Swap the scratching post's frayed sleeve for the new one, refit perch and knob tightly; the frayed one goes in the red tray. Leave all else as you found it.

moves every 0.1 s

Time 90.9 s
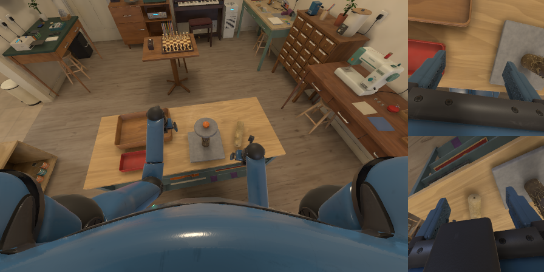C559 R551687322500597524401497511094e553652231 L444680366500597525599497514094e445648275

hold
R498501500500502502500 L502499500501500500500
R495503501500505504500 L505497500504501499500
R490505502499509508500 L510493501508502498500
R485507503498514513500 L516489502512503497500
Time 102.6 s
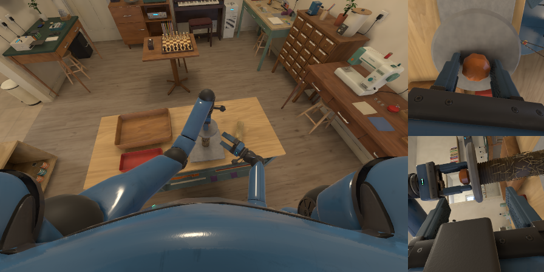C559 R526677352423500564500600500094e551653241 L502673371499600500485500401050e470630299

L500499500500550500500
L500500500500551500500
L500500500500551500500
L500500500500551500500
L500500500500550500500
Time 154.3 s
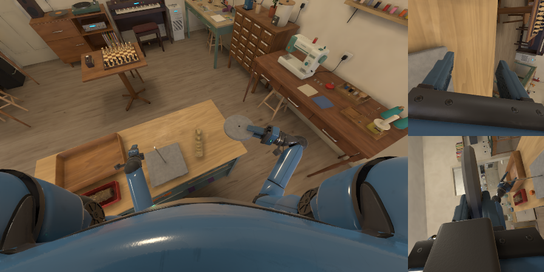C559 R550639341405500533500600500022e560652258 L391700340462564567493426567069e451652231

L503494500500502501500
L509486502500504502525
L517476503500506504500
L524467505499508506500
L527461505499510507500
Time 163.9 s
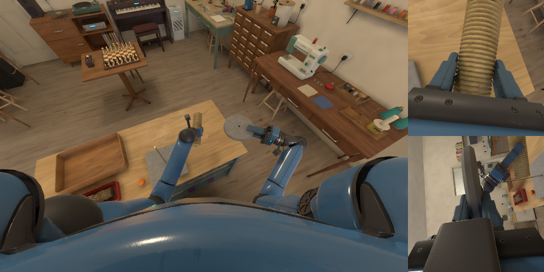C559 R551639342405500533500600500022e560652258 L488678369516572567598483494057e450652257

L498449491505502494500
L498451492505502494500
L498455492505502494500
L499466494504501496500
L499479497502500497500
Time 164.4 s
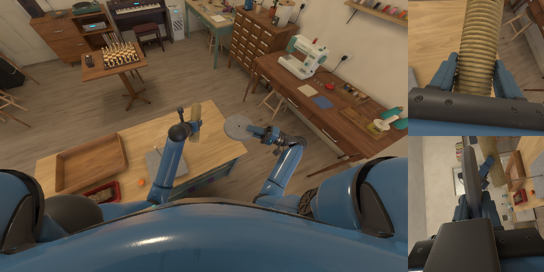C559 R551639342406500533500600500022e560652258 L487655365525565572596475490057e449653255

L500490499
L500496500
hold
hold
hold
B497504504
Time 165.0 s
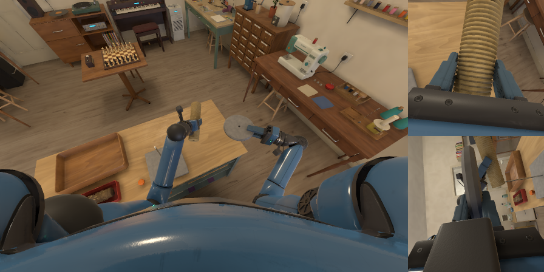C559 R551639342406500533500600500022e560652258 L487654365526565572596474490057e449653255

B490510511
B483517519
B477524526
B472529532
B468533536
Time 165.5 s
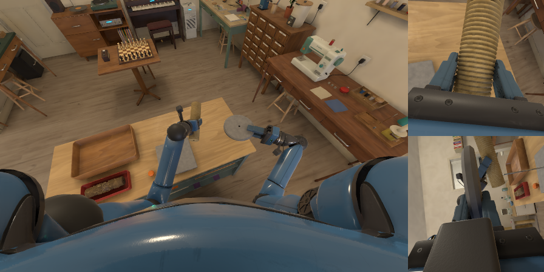C559 R550639341405500533500600500022e560652257 L487654364525565572596474490057e448652255

B466534538
B466534538
B468532537
B471530534
B475526529
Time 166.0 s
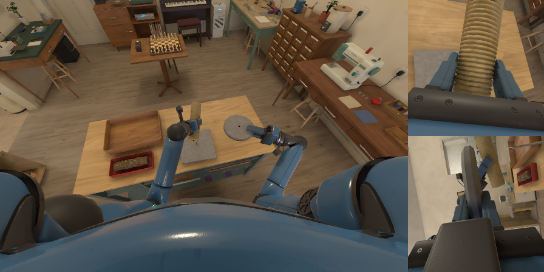C559 R551639342406500533500600500022e561652259 L487654365526564572596473490057e449653256

B480520522
B486514516
B494507508
hold
hold
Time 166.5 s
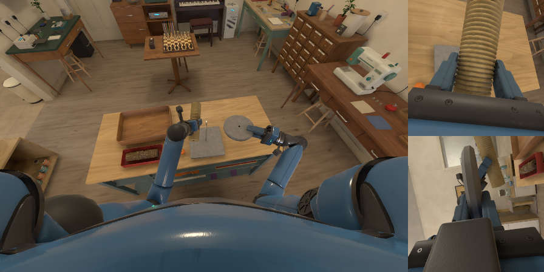C559 R551638342406500533500600500022e561653259 L488654365526564572596473490057e450653256

hold
hold
hold
L498497497500498497500
L500497498498495494500
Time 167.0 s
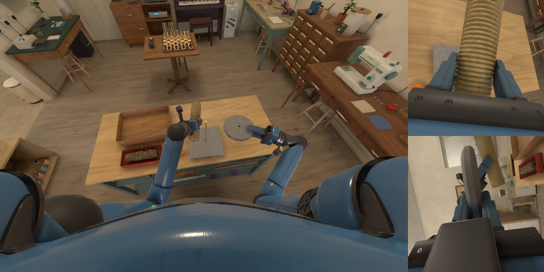C559 R551639342405500533500600500022e561652259 L488654365526564572596472491057e449653255

L502496500497491490500
L503494501496488486500
L503494500495486483500
L501493499494485482500
L501493498494485481500
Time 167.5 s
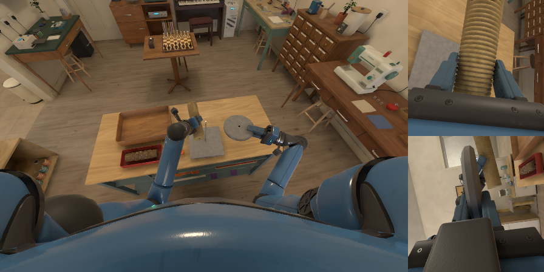C559 R550639341406500533500600500022e560652258 L488651364526564572584447516057e449652256

L501493499495485481500
L501493499495485482500
L502493500494485482500
L503493500494485482500
L502493500494485482500
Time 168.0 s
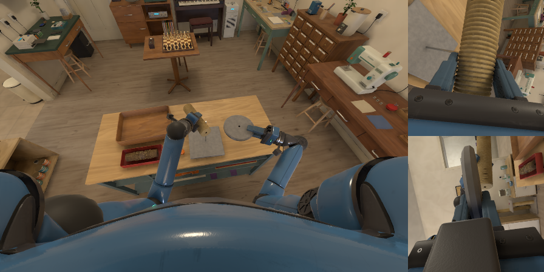C559 R551639342406500533500600500022e560652258 L489648365527563573551426544057e450652257

L502493499494485481500
L501493499494485481500
L501493499494485481500
L502493499494486482500
L502494499494486482500
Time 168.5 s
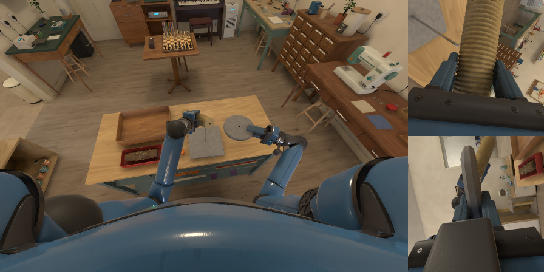C559 R551639342406500533500600500022e560652258 L490645365529561574508422562057e450652258

L502494499494485481500
L502493499494485481500
L502493499494486482500
L502493499494486481500
L502493499494486481500
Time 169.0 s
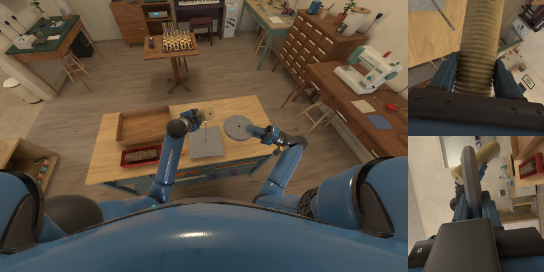C559 R551639342406500533500600500022e560652258 L491642364530560574462436567057e451652259

L503494500494486481500
L504495500493486481500
L504495499493486481500
L504495499493486481500
L504496499493486482500
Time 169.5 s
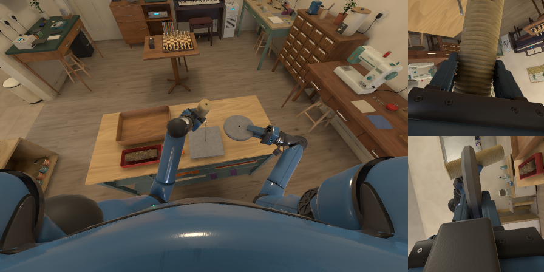C559 R551639341406500533500600500022e560652258 L493639364531559575426466558057e451652260

L504496499494486482500
L505497501494487482500
L506498504494488484500
L509500511496492488500
L511502518498495493500
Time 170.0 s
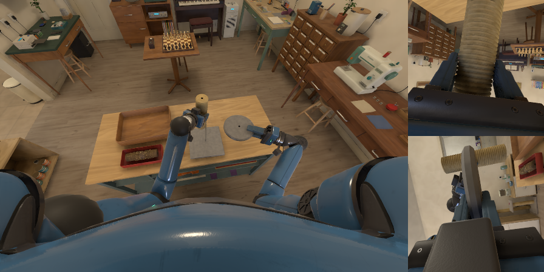C559 R551639342406500533500600500022e560652258 L497639367532558575409497541057e453651263

L511504522499498497500
L510505523
L507503518
L504501511
hold
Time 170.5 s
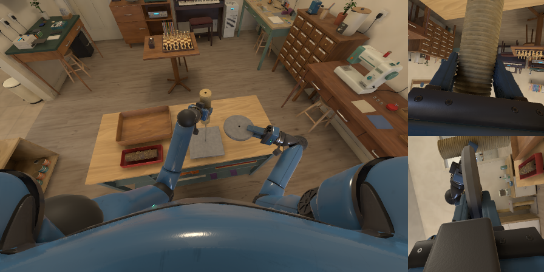C559 R551639341406500533500600500022e560652258 L502641378532558575408500539057e456649270

L500499499
hold
L500499499
hold
L500501500
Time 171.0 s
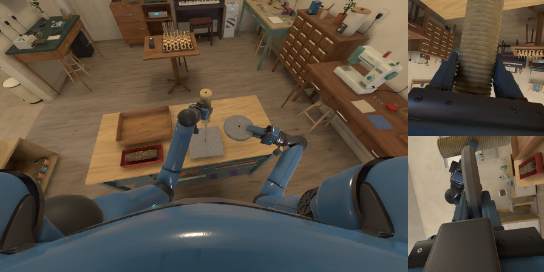C559 R551639342406500533500600500022e560652258 L502641378532558575408500539057e456649271

L500502500
L501503500
L501503500
L500502500
L500502499
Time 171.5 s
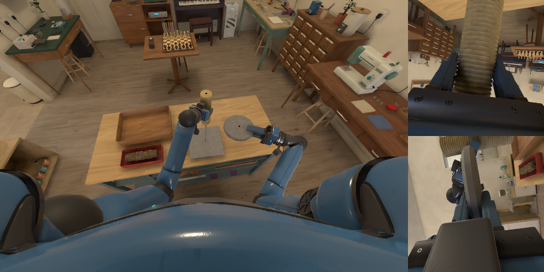C559 R551639342406500533500600500022e560652258 L502643378532558575408500539057e456649270

L500503499
L500503499
L499502499
L499504499
L500505500
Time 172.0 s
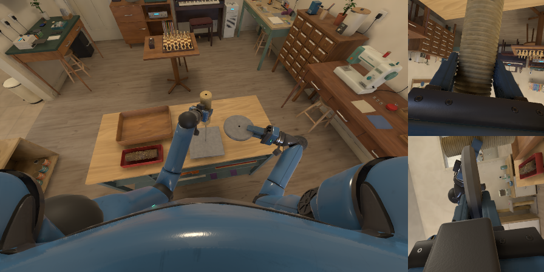C559 R551639342406500533500600500022e560652259 L502644379532556576408500539057e456649270

L500499500500500500500
L500499501499500500500
hold
hold
hold
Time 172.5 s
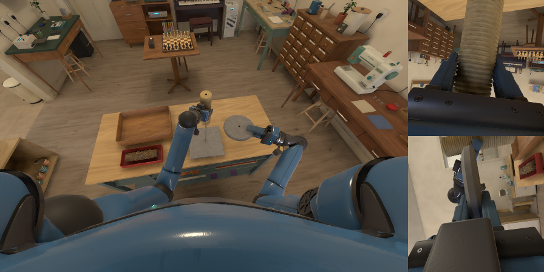C559 R551639341406500533500600500022e560652258 L502644378532557575408500539057e456649269

L500498498
hold
L500497499
L500496500
L500495500
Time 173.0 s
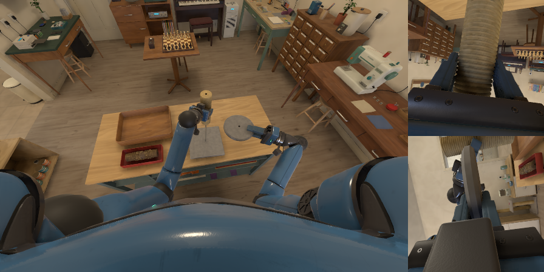C559 R551639342406500533500600500022e560652258 L502644378532557575408500539057e456649270

L500495500500499500500
L500496499
hold
hold
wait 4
L499499499
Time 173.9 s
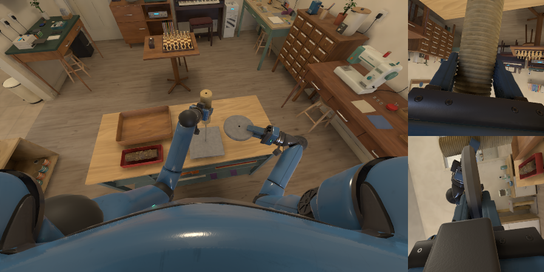C559 R551639341406500533500600500022e560652258 L502643378532557576408500538057e456649270

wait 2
L500498499
hold
L500500499
L500502499
L500503500
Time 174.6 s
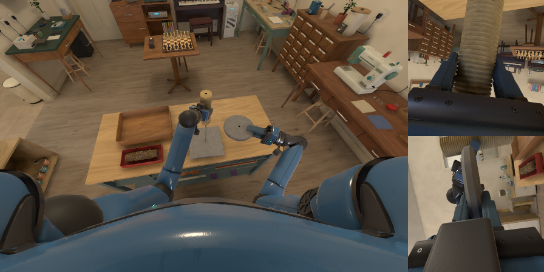C559 R551639342406500533500600500022e560652258 L502643378532557576408500538057e456649270

L500503500
L500503499
L500503499
L500503499
L500503499
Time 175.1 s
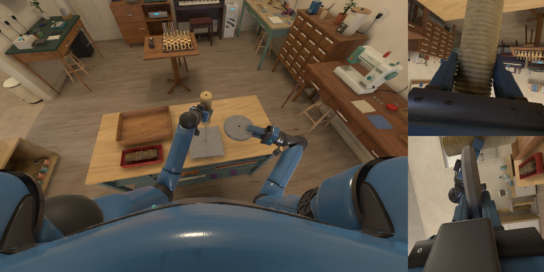C559 R551639342406500533500600500022e560652258 L502646378532557576408500538057e456649269

L500502499
hold
hold
L500507499
L500515499
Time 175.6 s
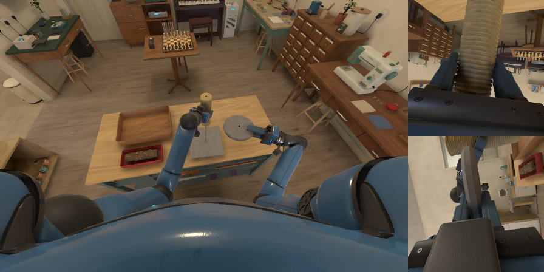C559 R551639342406500533500600500022e560652258 L503649378532557576408500538057e455649268

L499527499
L499537499
L499544499
L500546499
L500547499
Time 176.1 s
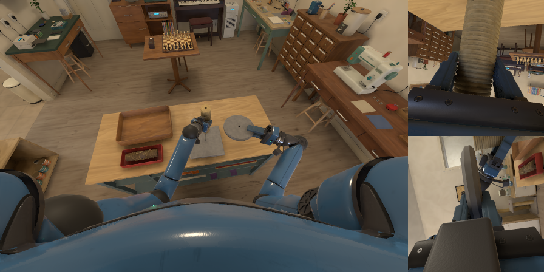C559 R551639342406500533500600500022e560652258 L503671379532557576408500538057e453651262

L500547499
L500546499
L499547498
L499545498
L499542499
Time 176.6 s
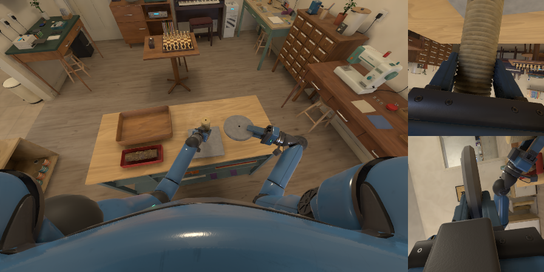C559 R551639341406500533500600500022e560652258 L502698378532558575408500539057e452651261

L499533499
L500523499
L500513499
L500507499500500500527
hold
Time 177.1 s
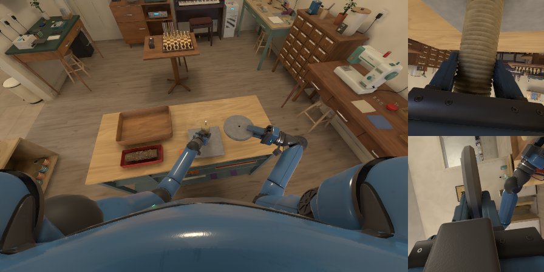C559 R551639342406500533500600500022e560652258 L502708379531558576408500539057e454651264

L499500499
hold
hold
hold
hold
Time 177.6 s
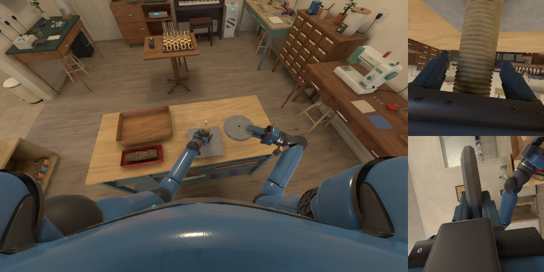C559 R551639342406500533500600500022e560652258 L502708378531558576408500539084e453651264

hold
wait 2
L498499494
R499500500 L495497486501500500486
R495502503500501500500 L489495477
R489506506500503500500 L484494470499500499500
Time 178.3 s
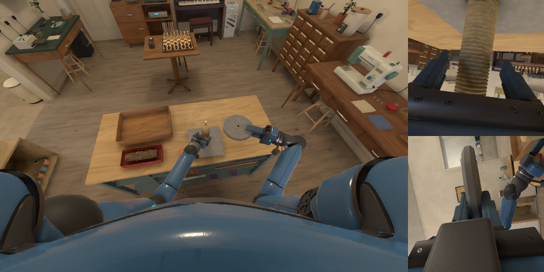C559 R549640343406500534500600500022e560652258 L499706371531557576408500539084e450652257

R480511512500506500500 L481496470497498498500
R471516517501509501500 L480497474494496497500
R467520522501510501500 L482499481490493494500
R466522524500510500500 L483501488486489492500
R465523524500511500500 L484502491484487492500
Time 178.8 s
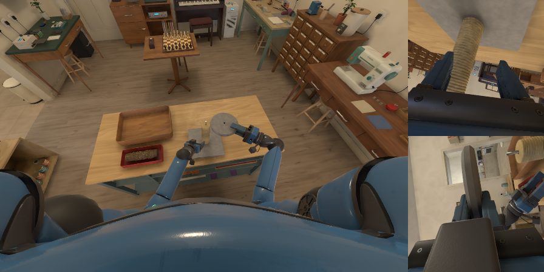C559 R532650354413500549500600500022e555653252 L489706360528567568404516524070e446653245

R465523524500511500500 L484503492484487492500
R466522523500511500500 L483503493484486492500
R468521522500510500500 L482503494484485493500
R472519519500507500500 L482504494485485494500
R476516517500505500500 L483505496485485495500
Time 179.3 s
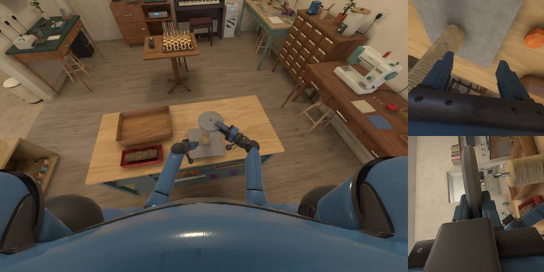C559 R515662366423500563500600500022e553653249 L479708356522582553406532490070e446653247

R481514515 L484506497485484495500
R486511512 L484507497485483496500
R490507509 L485509497486483497500
R494504505 L485510498486483497500
R497501502 L485510498487483498500
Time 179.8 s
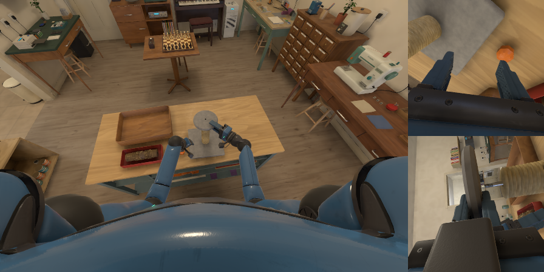C559 R508667371423500564501600500022e553653254 L470713354514593534418530452070e447653255

L485510499487482499500
L486512500487482499500
L487512501487482500500
L486512500488481501500
L486512500488481502500
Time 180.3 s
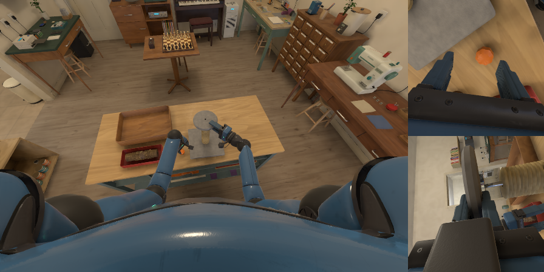C559 R508667371423501564501600500022e553653254 L462720354506599514442515420070e448650266

L487512500489482503500
L488510501490483503500
L491507500493488502500
L495504500496492501500
L498502499498496501500
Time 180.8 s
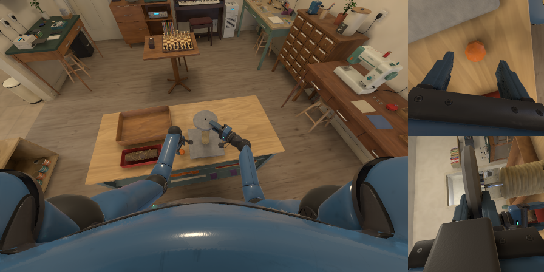C559 R508667371423501564501600500022e553653254 L458724355500600500463500407070e449647277

hold
hold
hold
R501500500
R502501501
R503501501501500501500
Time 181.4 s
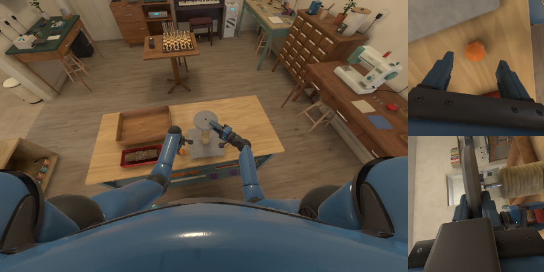C559 R509667371423500564500600500022e553653255 L458724355500600500462500407070e449647277

R502501501
R501502500
R501503500
R500503500
R500502500
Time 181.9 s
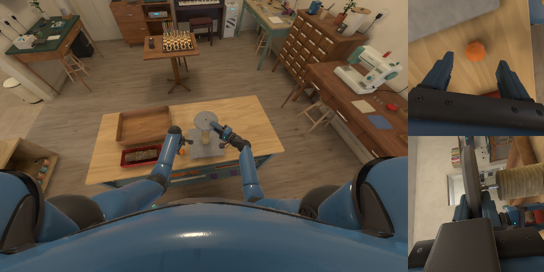C559 R509669372423500564500600501022e553653255 L458724355500600500462500407070e449647277

R500503499
R500503499
R500502500
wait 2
R500499499
hold
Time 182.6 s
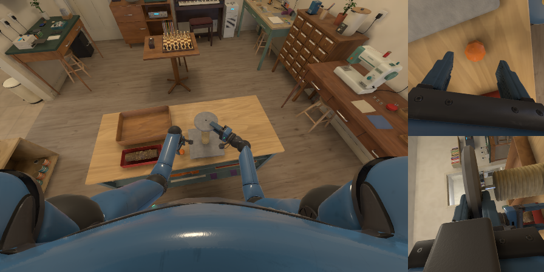C559 R509671372423500564500600501022e553653256 L458724355500600500462500407070e449647277

hold
hold
R500498499
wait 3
R500501499
R500504499
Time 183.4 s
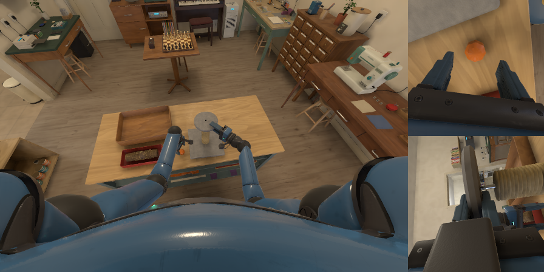C559 R509671371424500564500600501022e553653256 L458724355500600500462500407070e449647277

R500508499
R501510499
R501510499
R500512499
R500507499
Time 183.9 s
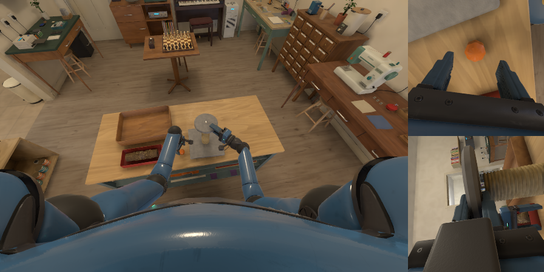C559 R509676371424499564500600501022e553653257 L458724355500600500462500407070e449647277

R501503499499500500528
R501501499
hold
hold
hold
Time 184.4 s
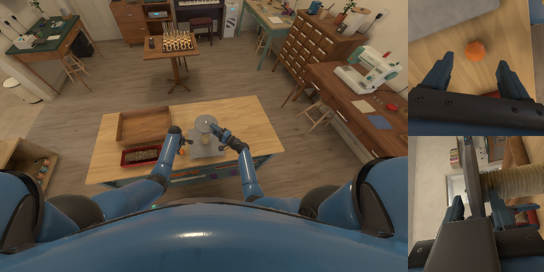C559 R509677372424500564500600500050e553653257 L458724355500600500462500407070e449647277

hold
hold
hold
hold
R503500497 L500504500500500500489
R508500493501500500540 L500509500
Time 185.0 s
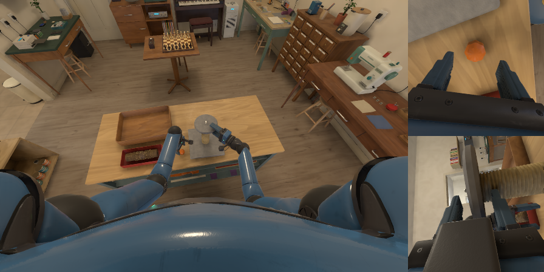C559 R510677371424500564500600500050e553653257 L458725355500600500462500407070e449647278

R514499487500500500540 L500514501
R519499483500500500540 L501519500
R523500481500500500540 L501520500
R525500480500500500540 L501518500
R523500480500500500533 L500516500
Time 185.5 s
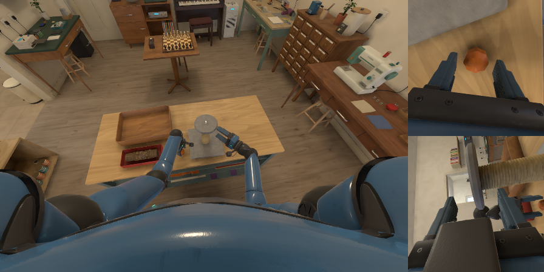C559 R521677362424500565500600500075e553653249 L458735355500600500462500407059e449645282

R521500482 L500513500
R516499486 L500508501
R509499491 L500505500
R504500497 L500503500
hold
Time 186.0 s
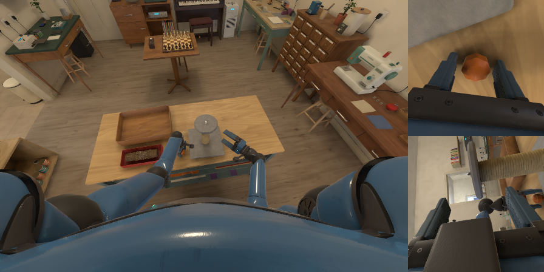C559 R528677355424500565500600500094e552653244 L458740355500600500462500407059e450644285

R500500500
L500499499500500500460
L500499499500500500460
L500500500500500500460
L500500500500500500460
